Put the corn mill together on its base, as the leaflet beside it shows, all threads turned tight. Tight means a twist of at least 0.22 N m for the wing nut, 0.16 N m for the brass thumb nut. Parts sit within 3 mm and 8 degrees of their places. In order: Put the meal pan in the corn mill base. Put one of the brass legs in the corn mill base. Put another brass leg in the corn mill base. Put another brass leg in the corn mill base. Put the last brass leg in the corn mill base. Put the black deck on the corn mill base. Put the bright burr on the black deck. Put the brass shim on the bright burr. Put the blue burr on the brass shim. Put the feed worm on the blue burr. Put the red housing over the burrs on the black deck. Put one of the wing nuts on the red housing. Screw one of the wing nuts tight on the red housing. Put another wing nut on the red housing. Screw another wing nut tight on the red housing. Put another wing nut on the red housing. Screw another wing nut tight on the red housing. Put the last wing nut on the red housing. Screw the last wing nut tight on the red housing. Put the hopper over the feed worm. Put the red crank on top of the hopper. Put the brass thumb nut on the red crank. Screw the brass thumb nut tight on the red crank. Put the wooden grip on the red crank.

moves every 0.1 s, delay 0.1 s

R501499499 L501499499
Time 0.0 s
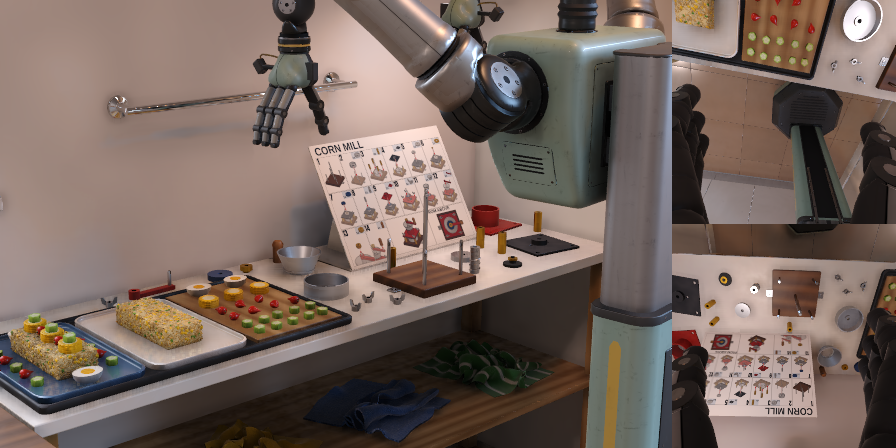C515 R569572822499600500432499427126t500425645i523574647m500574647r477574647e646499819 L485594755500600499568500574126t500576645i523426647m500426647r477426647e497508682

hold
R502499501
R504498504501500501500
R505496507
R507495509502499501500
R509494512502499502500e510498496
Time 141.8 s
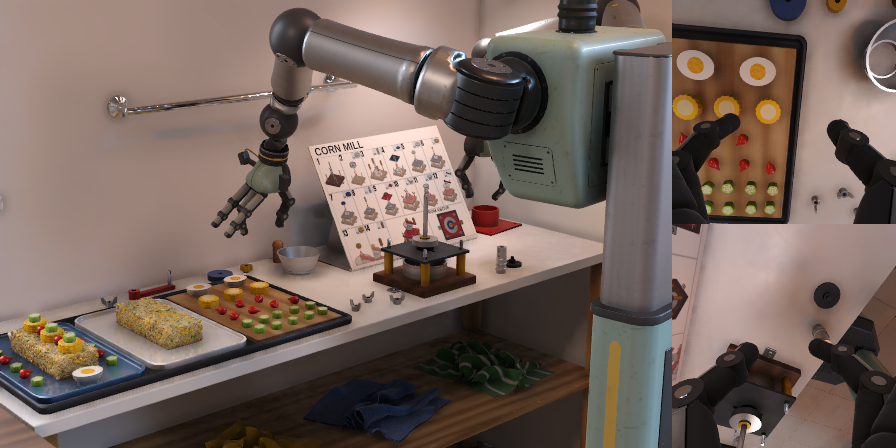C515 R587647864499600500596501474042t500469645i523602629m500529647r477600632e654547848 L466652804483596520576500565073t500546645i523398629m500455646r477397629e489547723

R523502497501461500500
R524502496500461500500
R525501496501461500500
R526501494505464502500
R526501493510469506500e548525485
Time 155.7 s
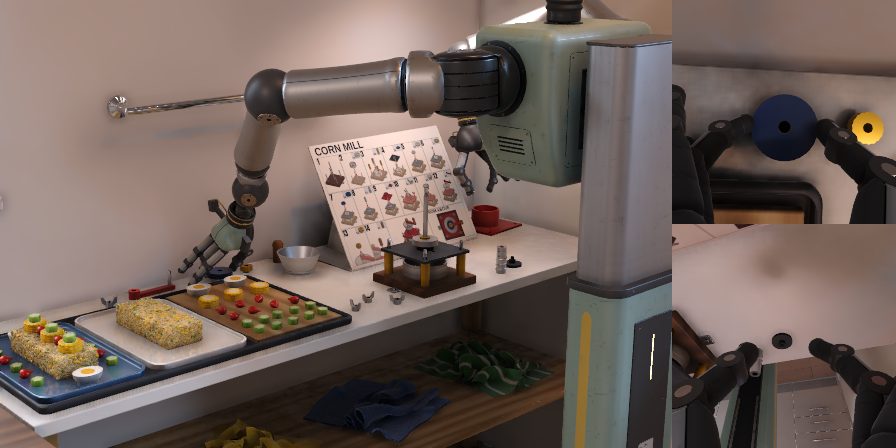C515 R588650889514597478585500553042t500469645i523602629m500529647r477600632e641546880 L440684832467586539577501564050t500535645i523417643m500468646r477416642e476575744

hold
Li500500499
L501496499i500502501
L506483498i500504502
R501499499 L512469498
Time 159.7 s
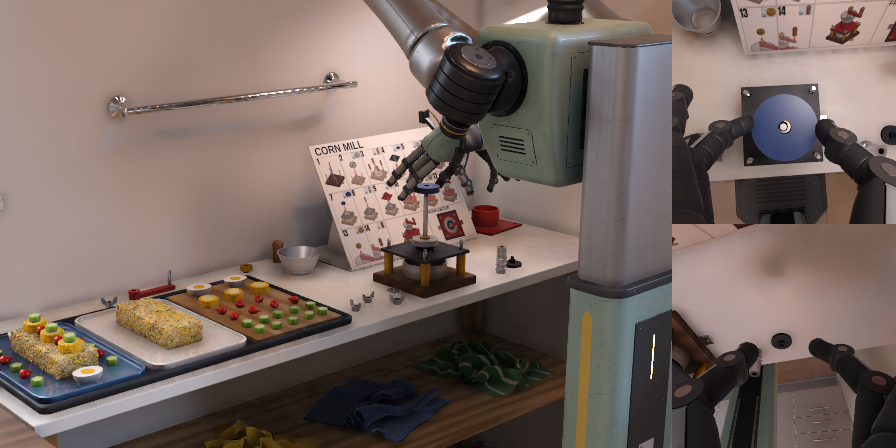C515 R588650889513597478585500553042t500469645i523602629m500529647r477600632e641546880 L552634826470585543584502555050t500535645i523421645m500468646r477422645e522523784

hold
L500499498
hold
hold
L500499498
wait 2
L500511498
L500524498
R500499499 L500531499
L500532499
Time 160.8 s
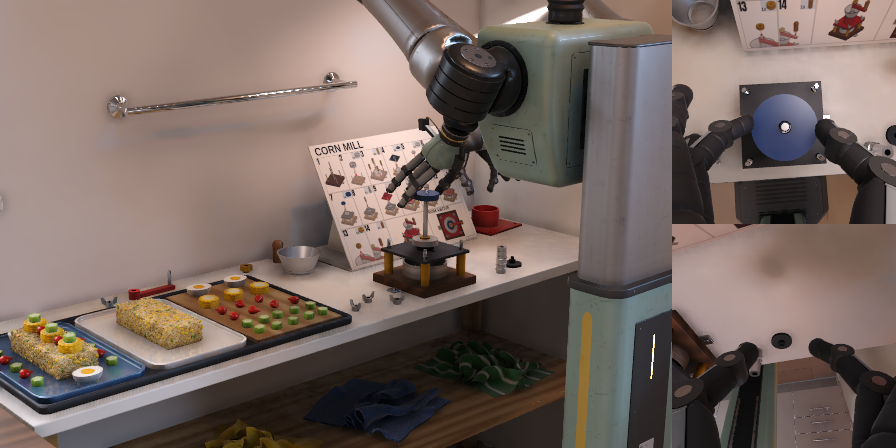C515 R588649889513597478585500553042t500469645i523602629m500529647r477600632e641546880 L552640825470585543584502555048t500535645i523421645m500469646r477422645e522527787

L500532498
L501533498t500486497i500501500m500524493
L502529498
L502523498e505517508
L501516498
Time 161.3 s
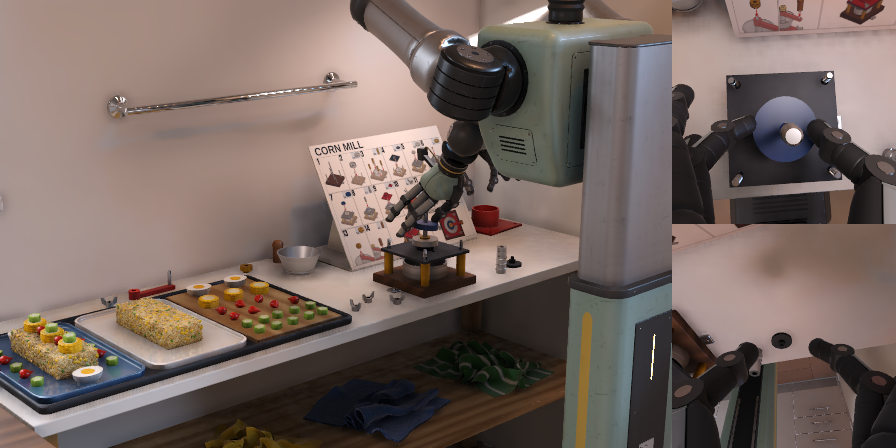C515 R588649889513597478585500553042t500469645i523602629m500529647r477600632e640546880 L552655826470585544584501555040t500528643i523422645m500470646r477422645e524540794

L501509498499500500500
hold
hold
L502503499t500494499m500518496
L502500499t500498500m500506499
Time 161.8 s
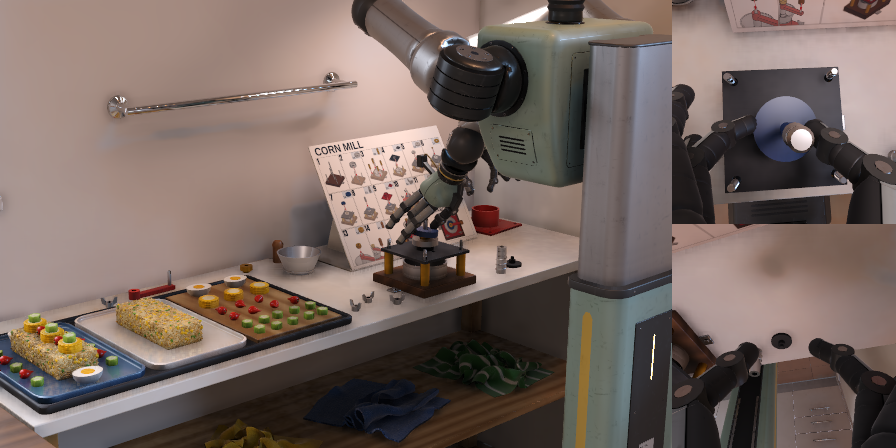C515 R588649889513597478585500553042t500469645i523602629m500529647r477600632e640546880 L552658825470585544584501555037t500526643i523422645m500471646r477422645e525541795

L502498498t500501500m500500501
L501498498m500500499
L501498499t500502500m500500499
Lt500502500m500500499
Lt500508501i500489494m500495500r500489494
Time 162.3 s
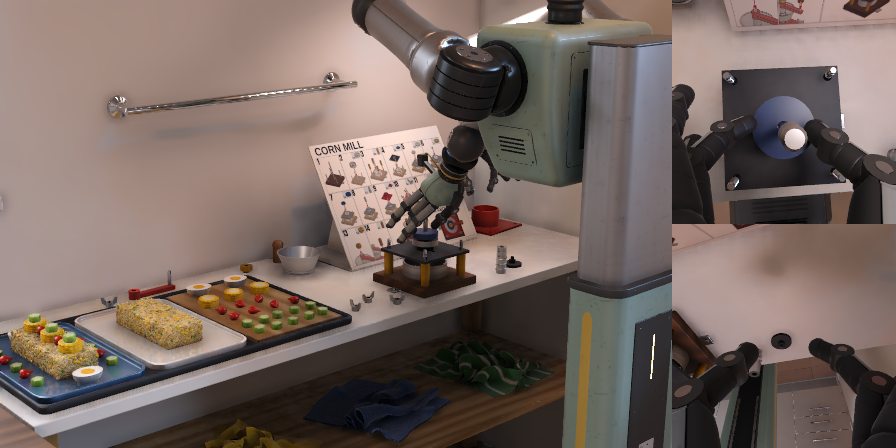C515 R588650890513597478585500553042t500469645i523602629m500529647r477600632e641546880 L552657826470585543584501555039t500526643i523422645m500470646r477422645e525541795

Lt500512502i500484491m500492501r500486492
Lt500512502i500484490m500492501r500484490
Li500486490m500495501r500487491
L500499498m500498500r500490493
R501501492 Li500494495r500493495
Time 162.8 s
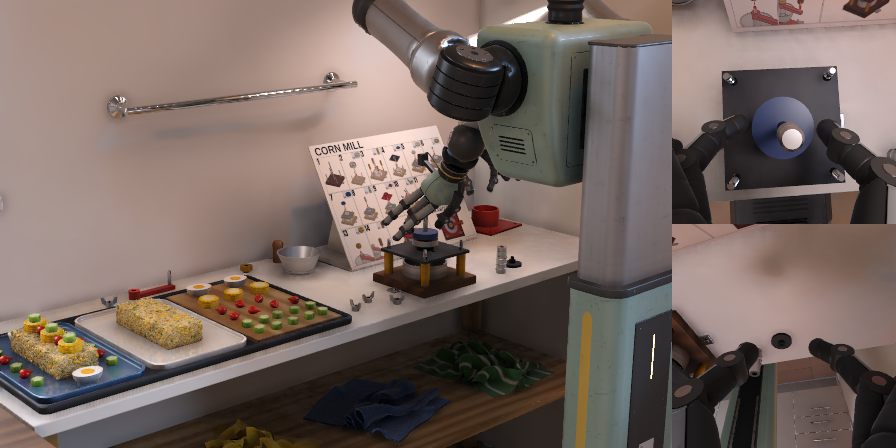C515 R588649889513597478585500553042t500469645i523602629m500529647r477600632e641546880 L552657826470585543584502555060t500539645i523403633m500461647r477404634e525540795

R504506478 L500498498i500496497r500495496
R506511464 L500491498t500501500
R508514455 L501477498
R509516449 L500463498
R509517447e505511502 L499452498
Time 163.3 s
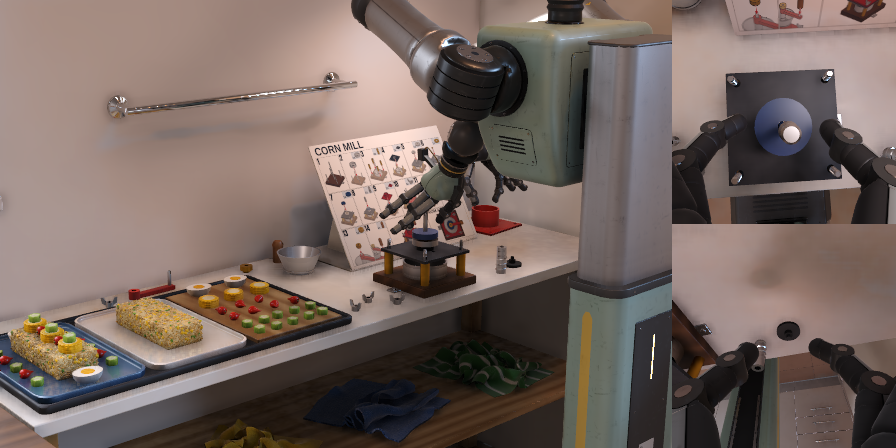C515 R590654876514597478585500553042t500469645i523602629m500529647r477600632e645549881 L552652825470585543584502555061t500540645i523398629m500461647r477399630e524537793

R508516450e498509501 L495446497
R507514454 L490447496499498500500
R507513460 L481455494499495501500
R505509472 L467472491498493501500e480480468
R503505482 L456488489497491501500e483482469
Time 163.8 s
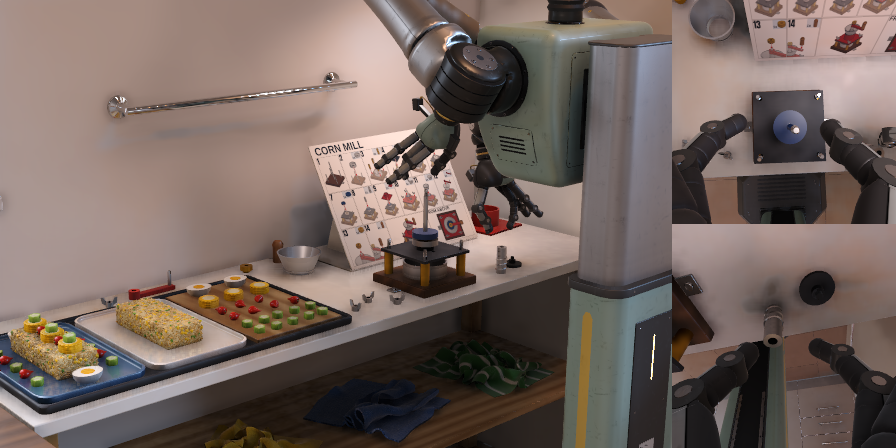C515 R595663850514597478585500553042t500469645i523602629m500529647r477600632e646554882 L547625824468585541581502558061t500540645i523398629m500461647r477399630e517517777

R501502490 L451500487497489501500e484490475
L449507487498487502500e480502483
L449510487497486502500e479509487
L449510487497486502500
L449510487497486503500
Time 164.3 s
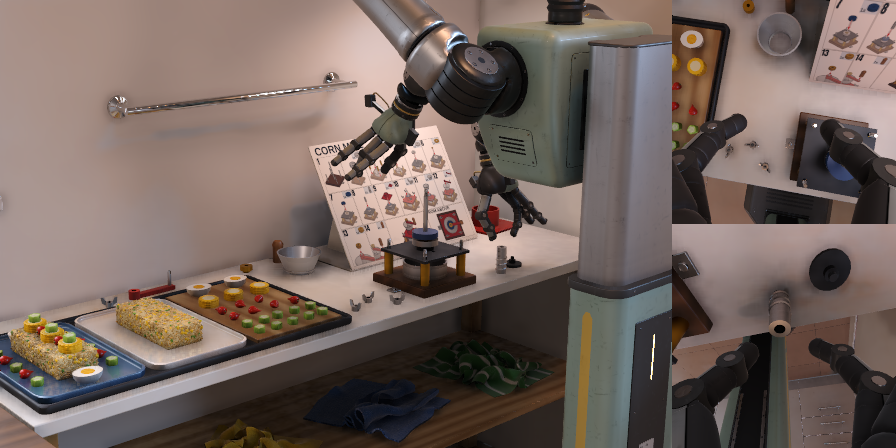C515 R596665845513597478585500553042t500469645i523602629m500529647r477600632e645556882 L520625817459586528567508574061t500540645i523398629m500461647r477399630e507514764

L449510487497486503500
L450510487497486503500
L449510487497487503500
L450509487497488504500
L451509487498489504500
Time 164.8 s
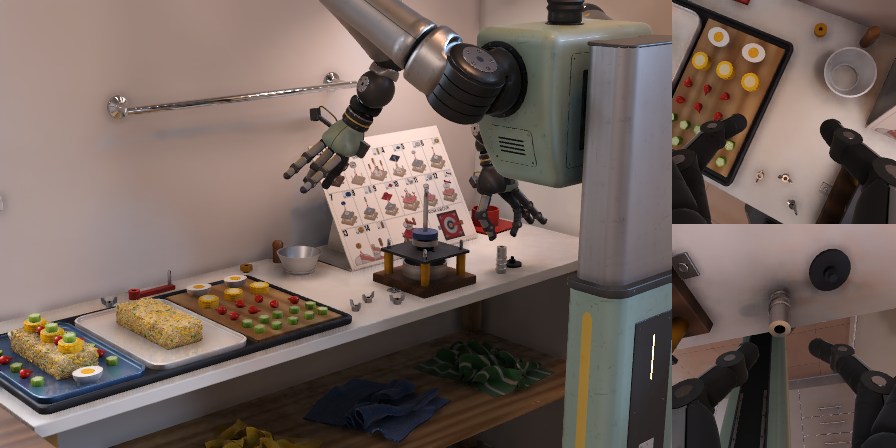C515 R596665846513597478585500553042t500469645i523602629m500529647r477600632e645556882 L489632809448585509543517589061t500540645i523398629m500461647r477399630e495522757

L454509489499491503500
L461508490499493502500
L469506491499495502500
L481503494
R501500499 L492501497500499500500
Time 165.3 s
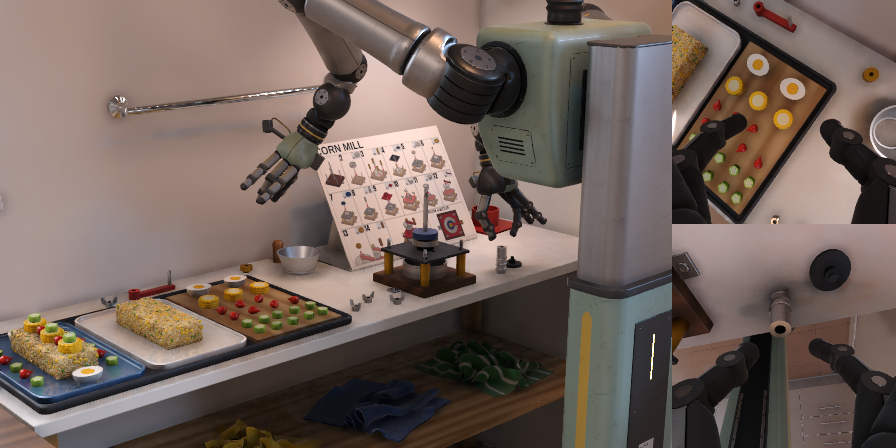C515 R596665845513597478585500553042t500469645i523602629m500529647r477600632e645556882 L468636804444583499530521593061t500540645i523398629m500461647r477399630e490527753

hold
hold
hold
L501499499
hold
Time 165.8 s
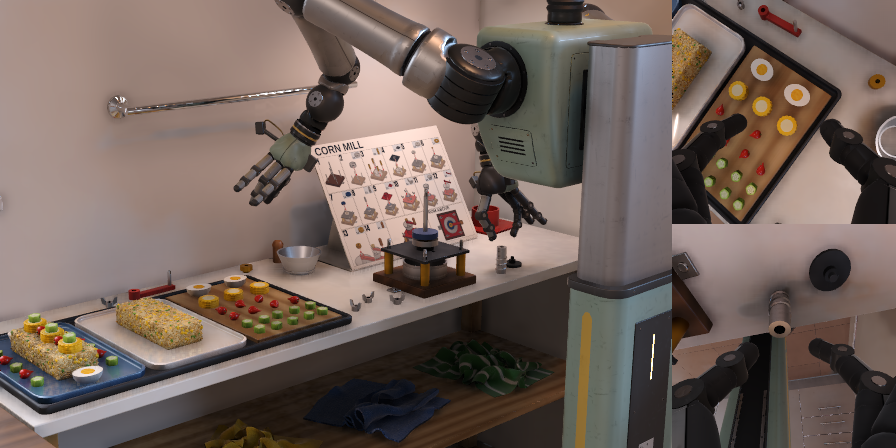C515 R596665845513597478585500553042t500469645i523602629m500529647r477600632e645556882 L466637804444583499529521594061t500540645i523398629m500461647r477399630e489528753

L501499500
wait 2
L501499499
hold
R500500499t500501500m500498500r500503497
R500511498t500505500m500494500
R500523497
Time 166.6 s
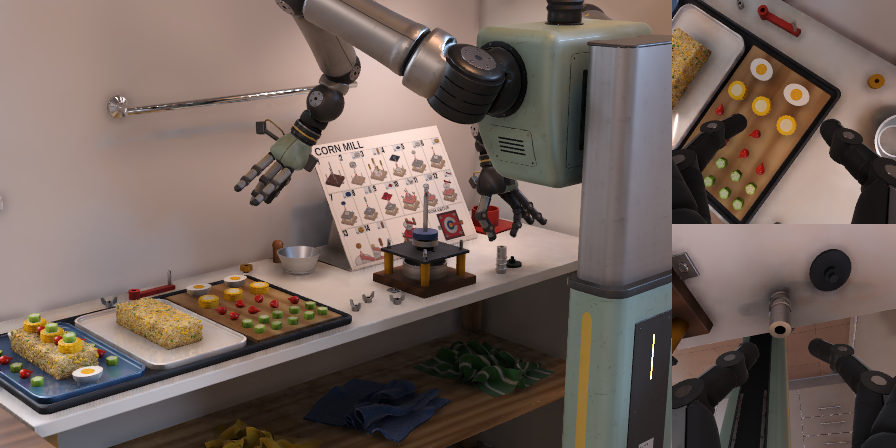C515 R596667845513597478585500553039t500470645i523602629m500527647r477600632e644557882 L466637804444583499529521594061t500540645i523398629m500461647r477399630e489527753

R500525498t500505500m500494500r500503497
R500520499t500505500m500494500
R501510499t500505500m500494500
Rt500505500m500494500
Rt500505500m500494500
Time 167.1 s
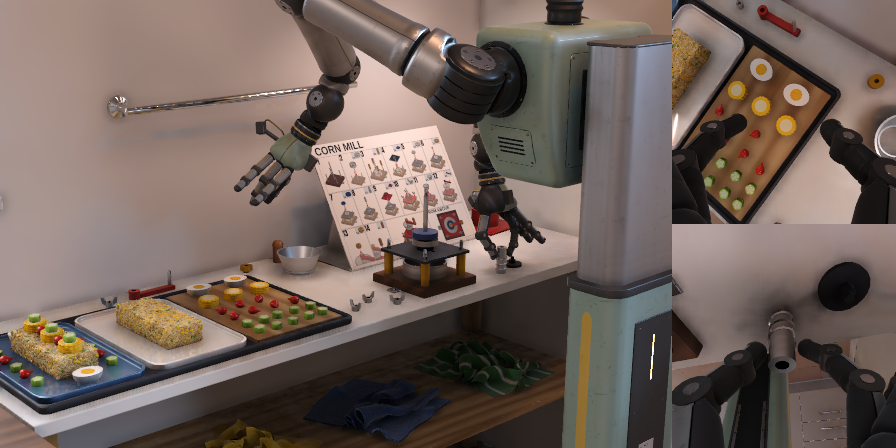C515 R595676845514597478585500553024t500477645i523602629m500519647r477599632e642563882 L466637804444583499529521594061t500540645i523398629m500461647r477399630e489528753

R500499499t500505500m500494500
Rt500502500m500494500
Rt500503499m500495498
Rt500509497i500496504m500487494r500501499
Rt500514494i500494505m500479489r500498502
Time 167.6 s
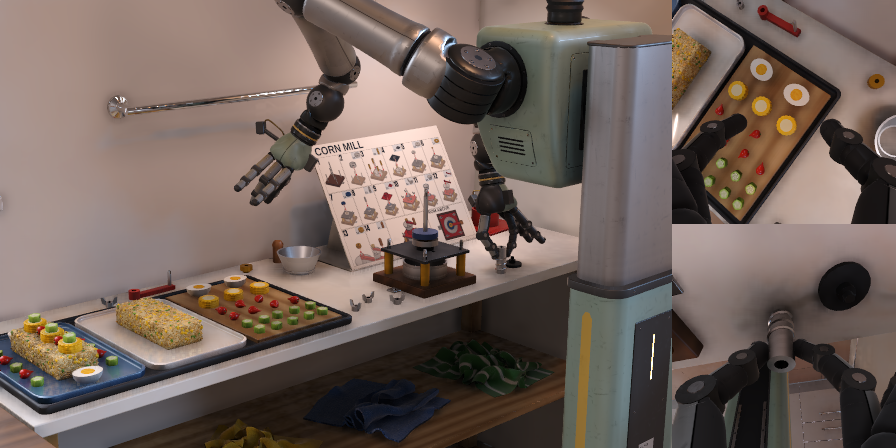C515 R595676845513597478585500553017t500479645i523602629m500514647r477599632e642563882 L466637804444583499529521594061t500540645i523398629m500461647r477399630e489527753

Rt500515494i500494505m500478489r500495504
Rt500516494i500494505r500494504
Ri500494505r500494504
Ri500493505r500494504
R500497499r500493504 L499500498t500499500m500501500
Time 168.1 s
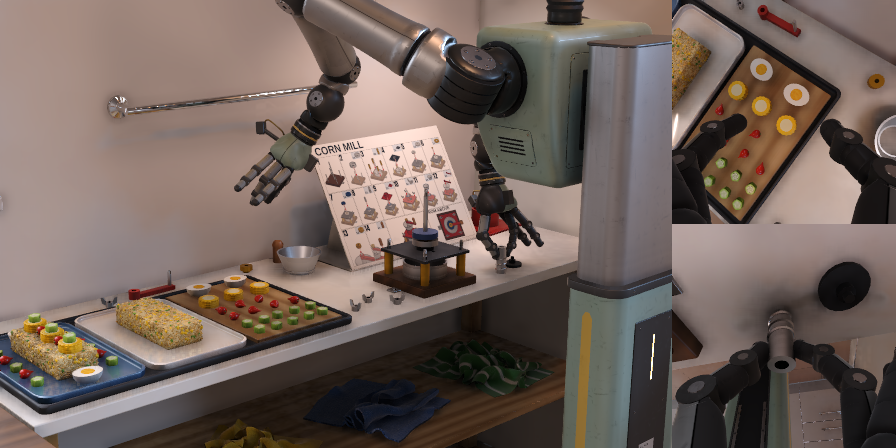C515 R595676845513597478585500553014t500481645i523594637m500513646r477591638e642563882 L466637804444583499529521594061t500540645i523398629m500461647r477399630e489528753

R498485498 L488505496t500495500m500505500
R495470497i500496503r500495503 L474511493t500492500m500508500e484520487
R487459494500499500500i500495503r500495503 L462516489t500489500m500511500e477530478
R480453491i500497502r500495502e488471495 L454520487t500489500m500511500e475537472
R477452489 L451520487t500496499i500501501m500506499r500499499e477541470
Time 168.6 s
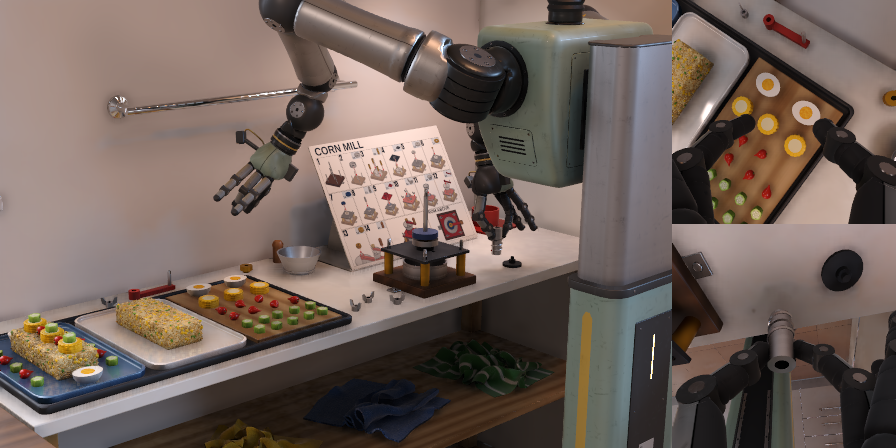C515 R592662843513597478585501553014t500481645i523586642m500513646r477583643e642556882 L454642801445583498529521593045t500532645i523398629m500470647r477399630e483535747

R476451488 L451520486501500501500t500499500i500499500m500501500e482538473
R476453488r500498501 L453519487t500498500m500502500e487535477
R475454488500499500500 L453519489t500496499i500501500m500505499e490535480
R473457488 L453519488t500490498i500503503m500514496r500501501e494527487
R470458487 L453519488t500498500i500499499m500501500r500498498e497523492
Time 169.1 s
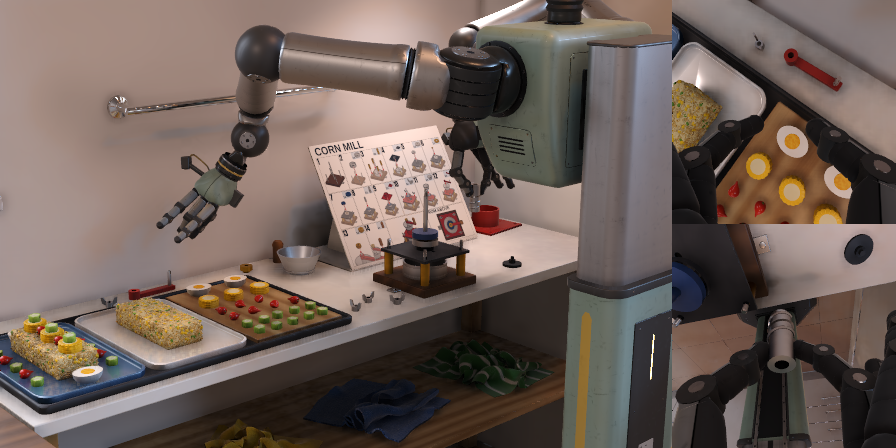C515 R576634836514597479584500554014t500481645i523586642m500513646r477578645e632538876 L424656793445583498528521594028t500525644i523400632m500479645r477400631e474557731

R467460486e472474482 L452519489t500497500i500498498m500503500r500498498e498524497
R465464484e470471478 L454519489t500502501i500497497m500494502r500497497
R465471484e469478478 L456518490
R467480485e469487480 L460517491
R479495491 L470512494r500496497
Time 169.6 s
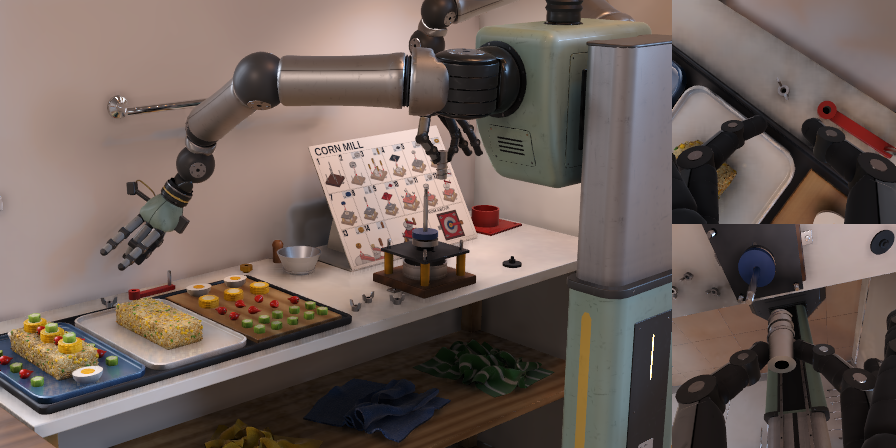C515 R558617828514597479584500554014t500481645i523586642m500513646r477578645e619526867 L400666786445583498528521594029t500524645i523398629m500477646r477400631e473566732

R491506496 L480507497
R499507499 L491502500r500498498
R501503500 L499499500
hold
R502499499500499500500
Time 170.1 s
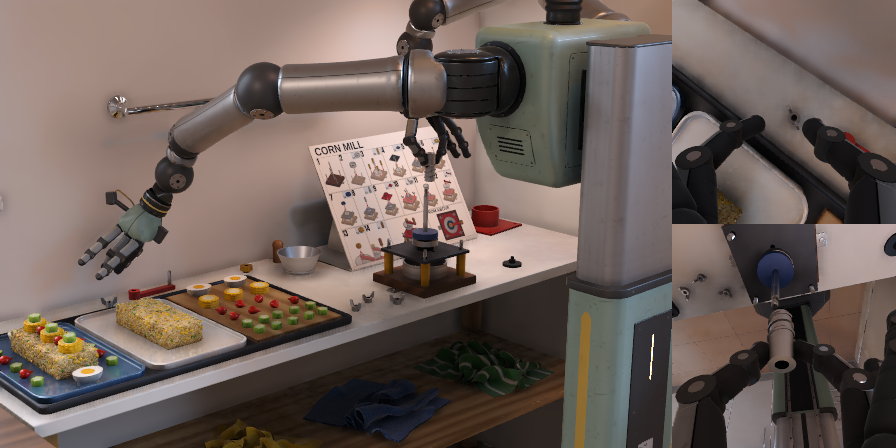C515 R554619827514597478584500554014t500481645i523586642m500513646r477578645e613526865 L392669785444583498529521594031t500525645i523397629m500476646r477397629e474571736

L501499500
R501500500
hold
R499502500501500500500
R496504501
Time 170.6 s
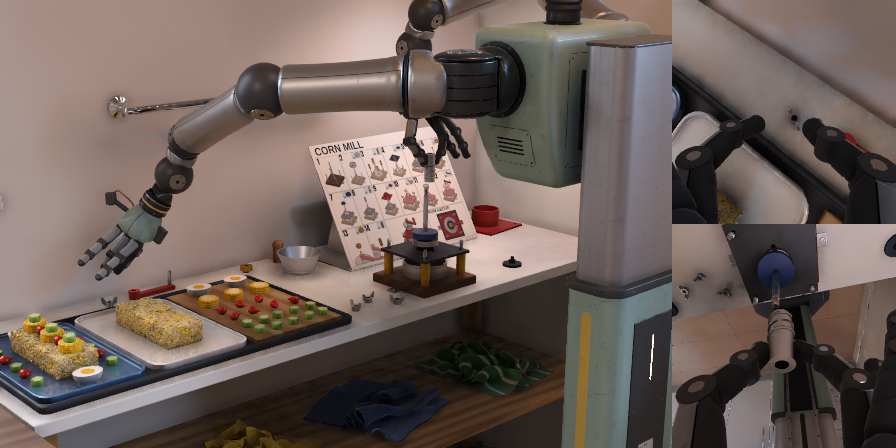C515 R553619827514597479583500555014t500481645i523586642m500513646r477578645e613527864 L392670785444583499529521594031t500525645i523397629m500476646r477397629e474571736

R496506500501500500500
R499506500
R501505500
R502505500
R502505500
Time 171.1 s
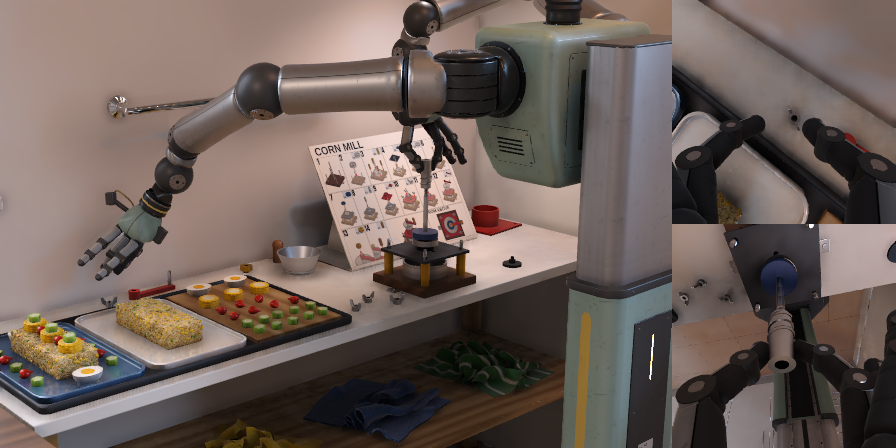C515 R551623827515597480583499555014t500481645i523586642m500513646r477578645e610528864 L392670785444583499529521594031t500525645i523397629m500476646r477397629e474571736

R502505500
hold
hold
hold
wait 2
R502499500
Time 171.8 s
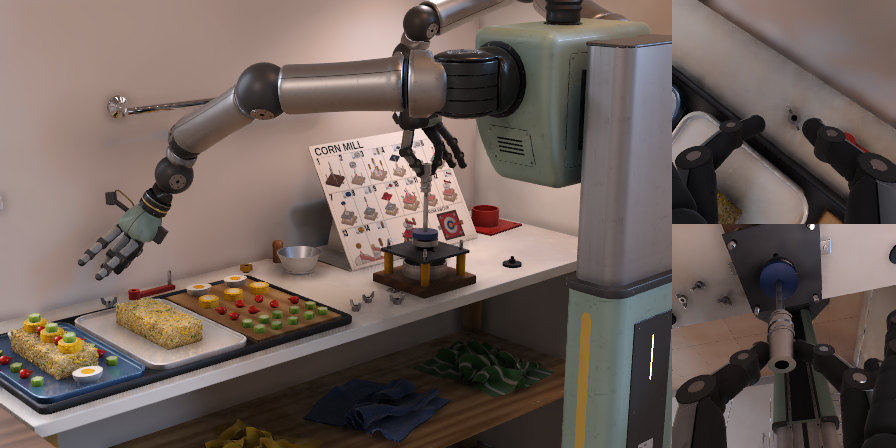C515 R552625827515597480583499555014t500481645i523586642m500513646r477578645e609529864 L392669785444583499529521594031t500525645i523397629m500476646r477397629e474571736

hold
R502499500
hold
R502499500
R502500500
R502509500
R502520500
R501527500
R501529500
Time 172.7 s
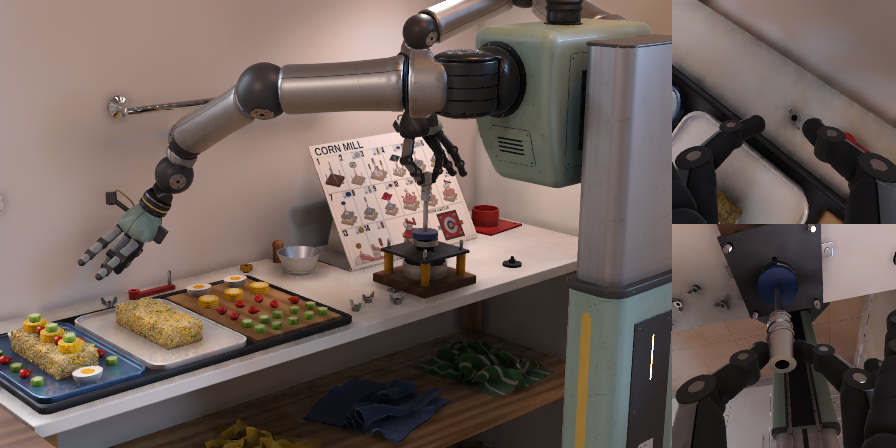C515 R552631827515597480583499555014t500481645i523586642m500513646r477578645e609532865 L392669785444583499529521594031t500525645i523397629m500476646r477397629e474571736

R502529500
R502527500
R502522500
R502515500
R501507500
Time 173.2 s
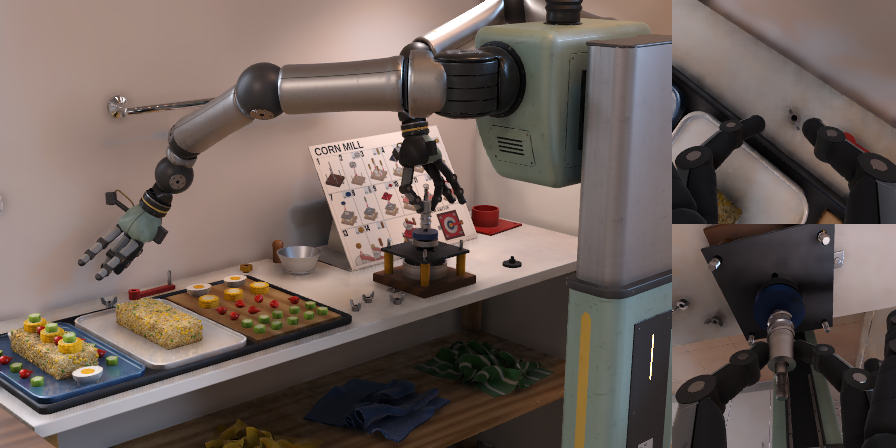C515 R552646827515597480583499555014t500481645i523586642m500513646r477578645e605542867 L392669785444583499529521594031t500525645i523397629m500476646r477397629e474571736

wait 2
R502499500t500513495m500483492
Rt500505499m500493498
Rt500499500m500501500
hold
Rt500499500
Rm500500499
Rt500498500m500502500
Rt500493500i500505497m500508500r500507497
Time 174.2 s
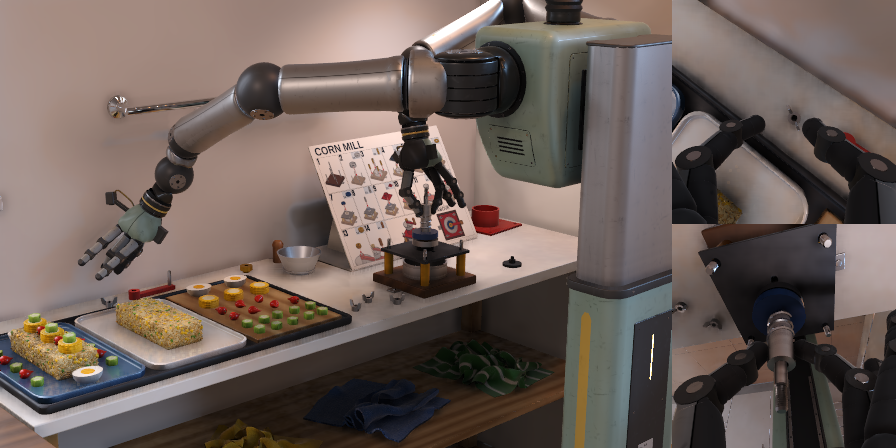C515 R552647827515597480584499555019t500479645i523586642m500515647r477578645e604543867 L392669785444583499529521594031t500525645i523397629m500476646r477397629e474571736

Rt500491499i500509494m500510500r500514492
Rt500494500r500518489
Rt500498500i500505496m500504500r500516489
Rt500501500i500505496r500511492
Rt500502500r500506495
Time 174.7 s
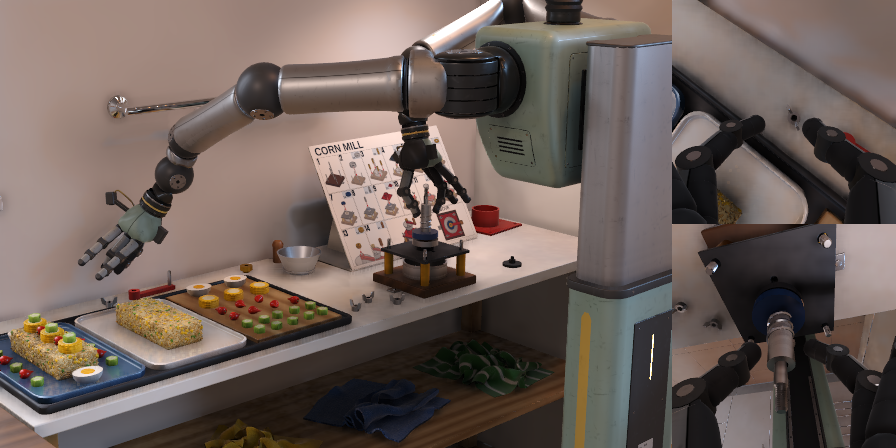C515 R552647827515597480584499555036t500471645i523594636m500525647r477596635e604543867 L392669785444583499529521594031t500525645i523397629m500476646r477397629e474571736

R501499500i500505496r500503497
R500497500
R496488499i500504497r500504497
R493479499i500504497r500504496
R495481506i500504496
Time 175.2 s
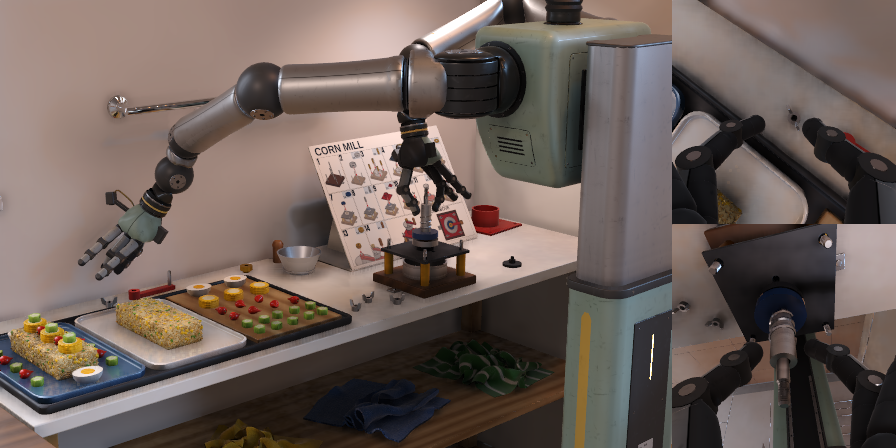C515 R551645827514597480584499555034t500473645i523598633m500525647r477599632e604542866 L392669785444583499529521594031t500525645i523397629m500476646r477397629e474571736

R500488517501501500500i500503497
R515489526503503502500i500504497
R532485532507505504500e539484514
R540486534510507505500i500503497e547483515
R541488534511509506500e549487513
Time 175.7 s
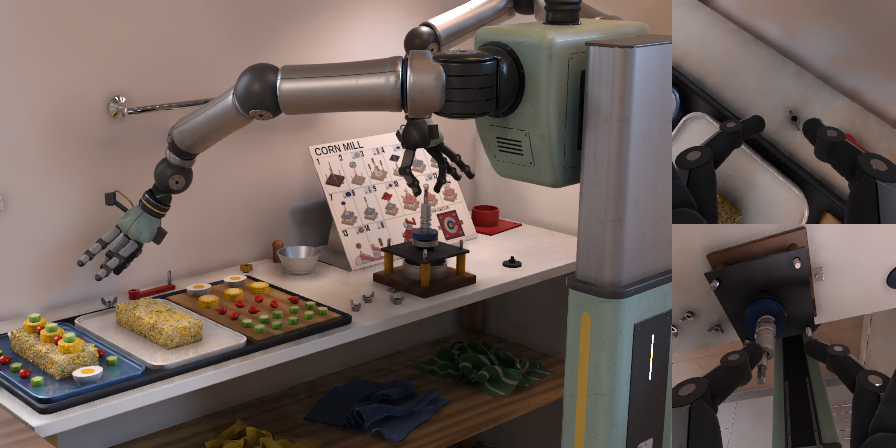C515 R555636837511598484586499551034t500473645i523602630m500525647r477603629e614535869 L391670785444583499529521594031t500525645i523397629m500476646r477397629e474571736

R538494535513510507500e546492510
R536500538515511507500
R534505539516511506500
R532509539516511505500
R531512540516512504500
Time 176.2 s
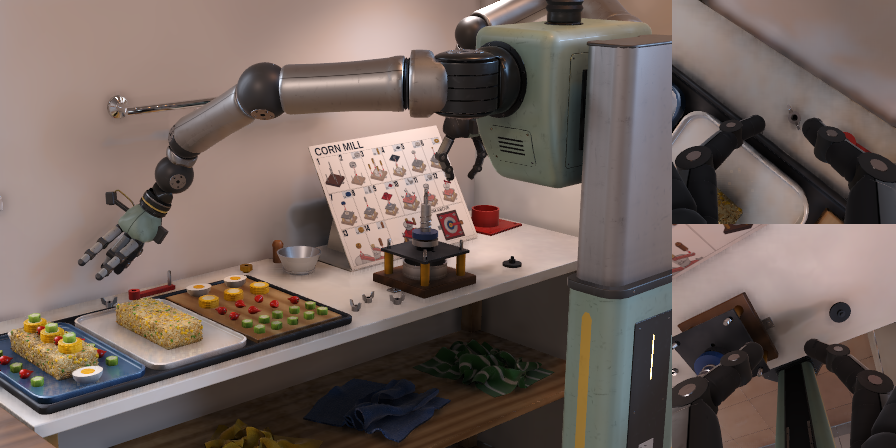C515 R575634859497600509594500533034t500473645i523603629m500525647r477603629e640531875 L392669785444583499529521594031t500525645i523397629m500476646r477397629e474571736

R529514540516512504500e517508504
R528517541516511503500e512510504
R526518540516510503500e509513505
R524518537513509502500e507515505
R521517535510507501500
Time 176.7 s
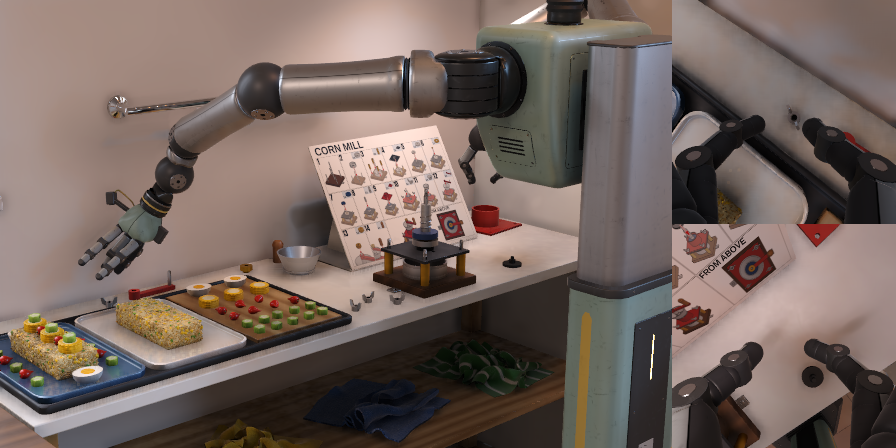C515 R590643882495592539599500512034t500473645i523603629m500525647r477603629e650537878 L392669785444583499529521594031t500525645i523397629m500476646r477397629e474571736

R517514528508505500500e508517505
R513510520505503500500e511520505
R507505510503501500500
R503501503
hold
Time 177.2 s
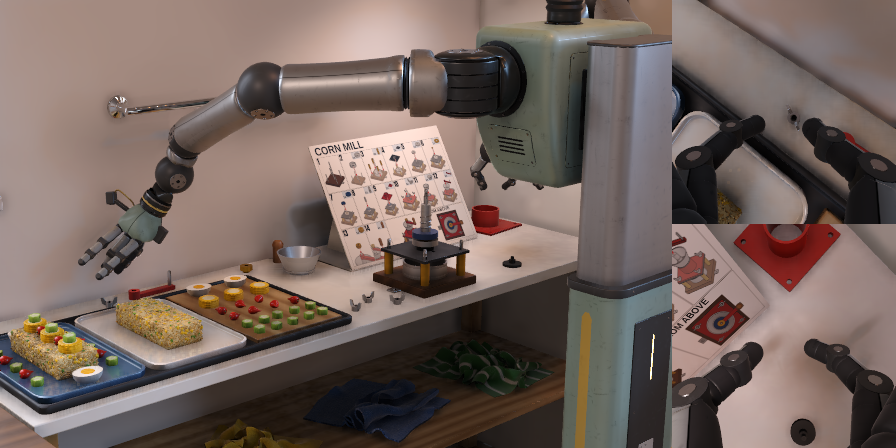C515 R598650896498587550600500504034t500473645i523603629m500525647r477603629e656545880 L392669785444583499529521594031t500525645i523397629m500476646r477397629e474571736

hold
hold
hold
R500499499
hold
R500499499
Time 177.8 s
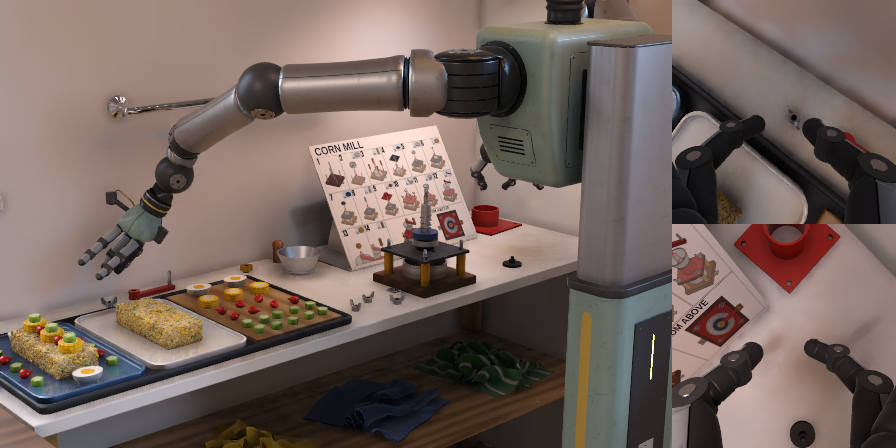C515 R598650896498586550600500504034t500473645i523603629m500525647r477603629e656545880 L392669785444583499529521594031t500525645i523397629m500476646r477397629e474571736

hold
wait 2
Rt500494502i500497503m500506502r500497503
Rt500479505i500488509m500520504r500488509
Rt500463503i500478514m500537502r500478514
Rt500459498i500476514m500539498r500476514
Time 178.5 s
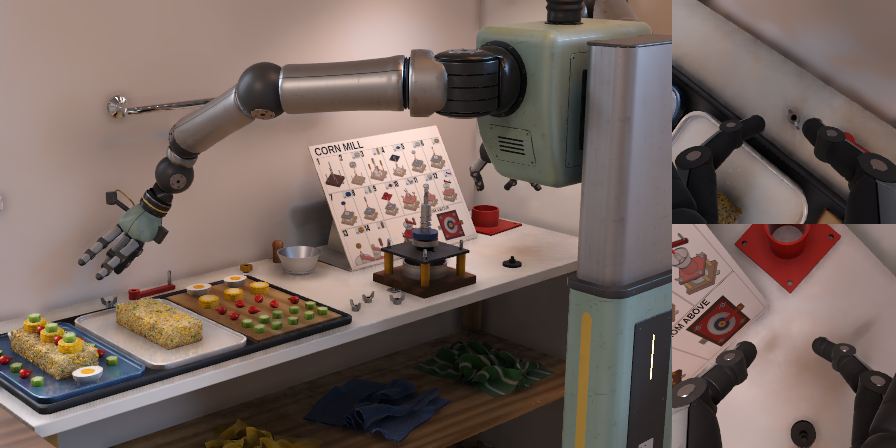C515 R598649896498586550600500504057t500462648i523596635m500537650r477596634e656545880 L392669785444583499529521594031t500525645i523397629m500476646r477397629e474571736

Rt500470496i500482509m500526497r500482510
Rm500516496
Rt500491497i500496502m500508498
hold
R501498499t500498499i500498501m500499500r500498500
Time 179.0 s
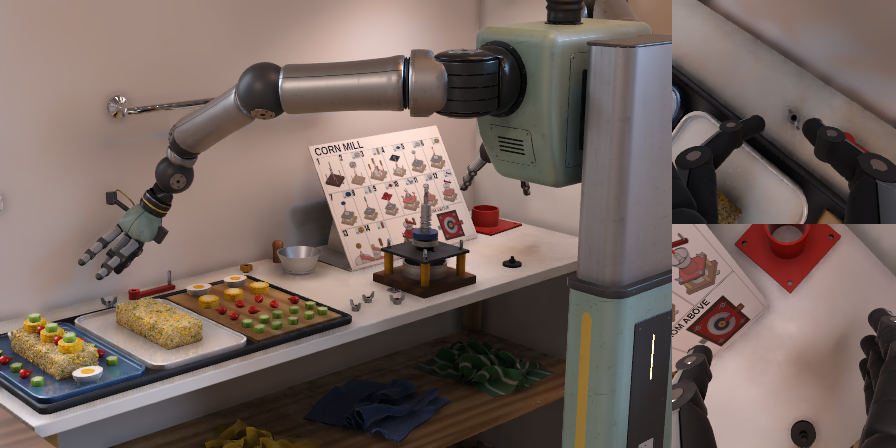C515 R598649896498586550600500504126t500427646i523574646m500573647r477574647e656545880 L392669785444583499529521594031t500525645i523397629m500476646r477397629e474571736

R500485500t500503499i500494500m500494500r500495500
R498469501500501501500t500507500i500491500m500491500r500492500
R491460506t500510500i500490500m500490500r500491500
R484458514500502500500t500510500i500490500m500490500r500490500
R488467529500503499500t500508500i500490500m500491500r500490500
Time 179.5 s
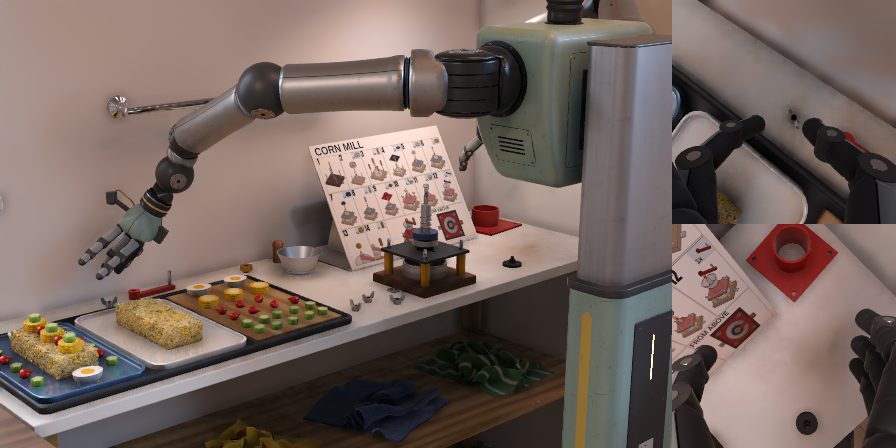C515 R595636898498586550600501503110t500434645i523563647m500563647r477564647e658540878 L392669785444583499529521594031t500525645i523397629m500476646r477397629e474571736

R497480544500503499500t500506500i500496500m500496500r500497500
R506490552500503500500t500505500i500496500m500497500r500497500e508501499
R511496553500504501500t500496500i500499500m500499500r500500499
R512501553500504501500t500502501i500496500m500496500r500496500
R512508549500503500500t500499499i500499500m500499500r500499500
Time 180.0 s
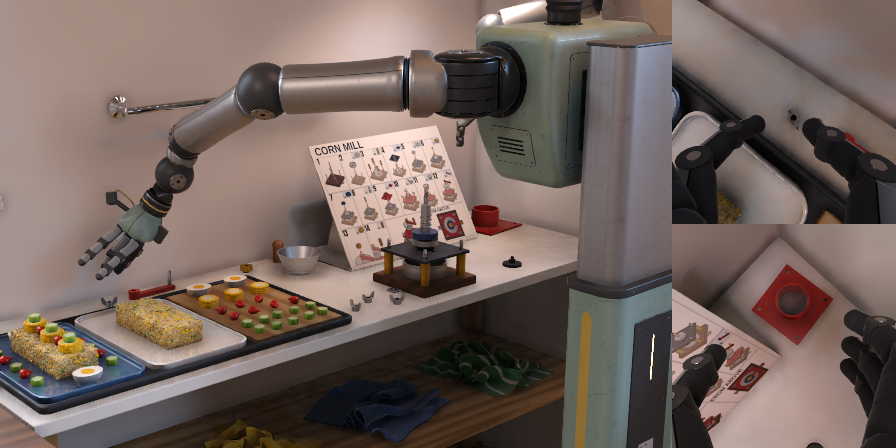C515 R595628924502587549600500496099t500439646i523556647m500556647r477557647e661538877 L392669785444583499529521594031t500525645i523397629m500476646r477397629e474571736

R510522542501503500500t500504499r500498500e495524508
R508538532501503500500t500506500i500498500m500498500r500497500e494536510
R506548521501502500500t500501500i500500499m500501500r500500499e491536509
R504552512t500501500i500499500m500499500r500499500e490537508
R502550504501501501500i500501500m500501500r500501500e491535506
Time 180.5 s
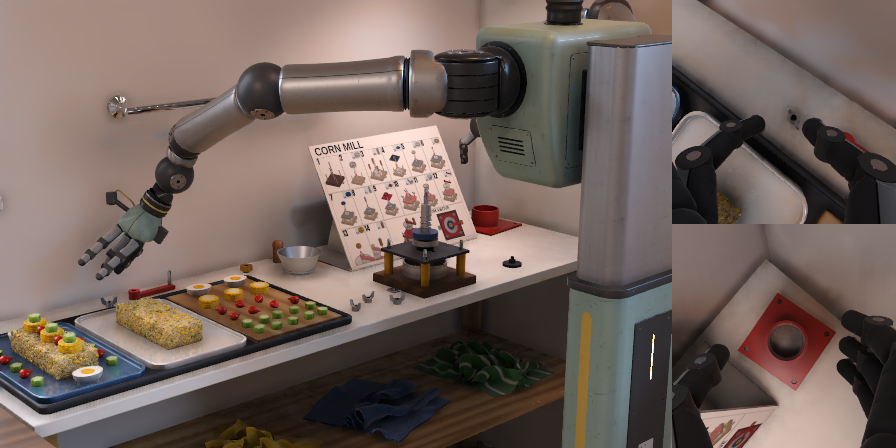C515 R599649943505587549600499491093t500443646i523554646m500554647r477554646e658555881 L392669785444583499529521594031t500525645i523397629m500476646r477397629e474571736

R502547500e490529504
R500536499e489519502
R500525498
R501513498
R501505499
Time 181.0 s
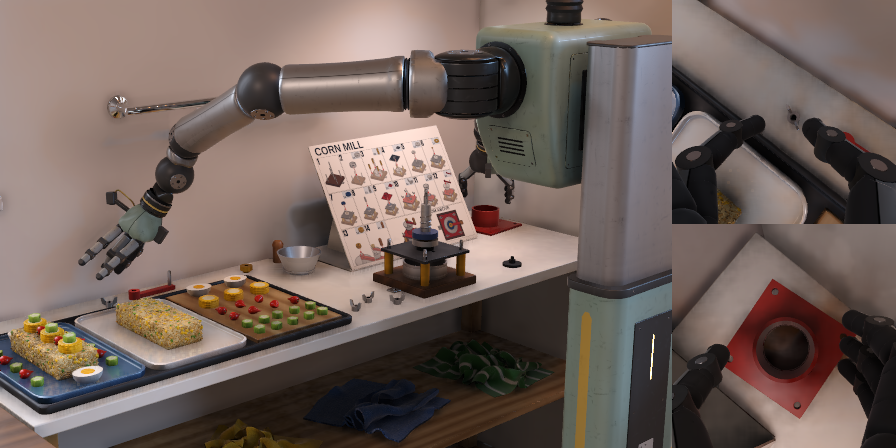C515 R599666944505587550600500490093t500444645i523555647m500555647r477555647e655564882 L392669785444583499529521594031t500525645i523397629m500476646r477397629e474571736

hold
hold
hold
R501514498t500503500i500497500m500498500r500497500
R502527498t500505500i500495500m500496500r500495500
R502528499m500496500r500495500
